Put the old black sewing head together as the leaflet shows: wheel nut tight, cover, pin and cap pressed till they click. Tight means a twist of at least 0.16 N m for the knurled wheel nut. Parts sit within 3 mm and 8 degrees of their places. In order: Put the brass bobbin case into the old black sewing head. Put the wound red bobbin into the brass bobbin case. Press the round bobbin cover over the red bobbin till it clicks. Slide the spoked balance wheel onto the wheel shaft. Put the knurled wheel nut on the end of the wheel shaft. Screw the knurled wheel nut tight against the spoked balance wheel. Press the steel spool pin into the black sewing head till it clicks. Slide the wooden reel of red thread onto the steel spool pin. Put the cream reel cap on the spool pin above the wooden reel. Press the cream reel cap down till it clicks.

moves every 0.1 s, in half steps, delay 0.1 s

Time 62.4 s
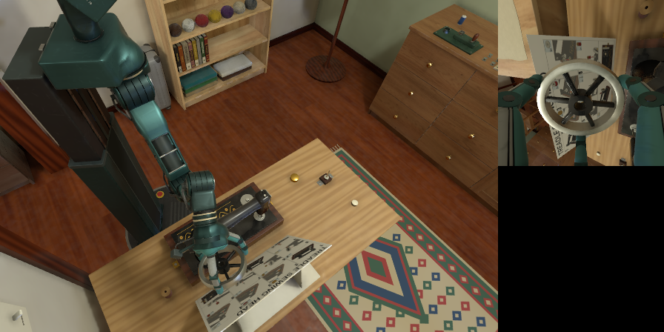C557 R485706301523590463502538593128t500428654i562536654m437536654e451716369

Rt499544498i441467488m561461487
Rt499544498i441467488m561461487
Rt499544498i441467488m561461487
Rt499544498i441467488m561461487
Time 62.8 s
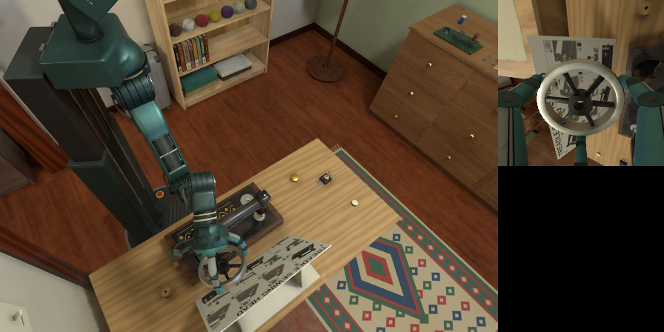C557 R486706302523590463502538592128t500428654i562536654m437536654e451716369

Rt499544498i441467488m561461487
Rt499544498i441467488m561461487
Ri441467488m561461486
Ri441467488m561461486
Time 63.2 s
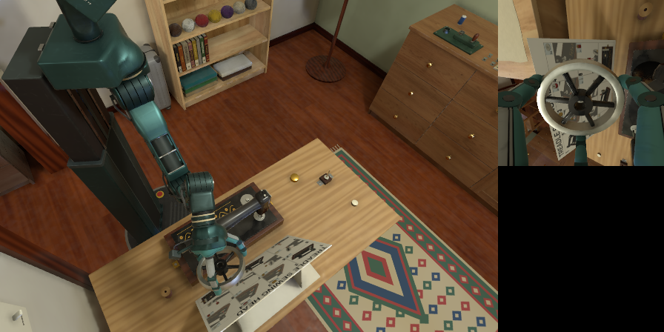C557 R485706301523590463502538592128t500428654i562536654m437536654e451716369

Ri441468488m561460486
R496494503i441468488m561460486 B500500500
R485498499507498496500i441468488m561460486
R474504493519496492500i441468488m561460486
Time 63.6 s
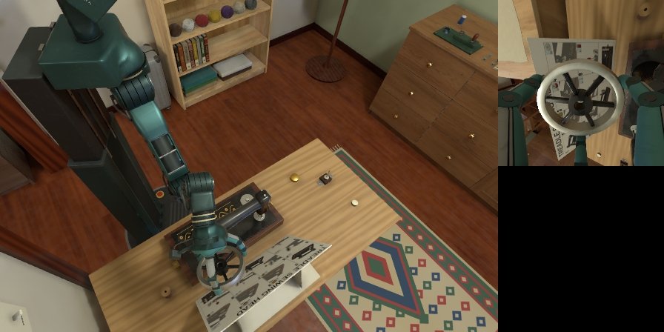C557 R485707301524590464502536593128t500428654i562536654m437536654e450716368

R460510484532496487500i441468488m561460486
R449514478539494482500i441468488m561460486
R439518474546490474500i441468488m561460486
R434522477549488470500i442468488m561460486
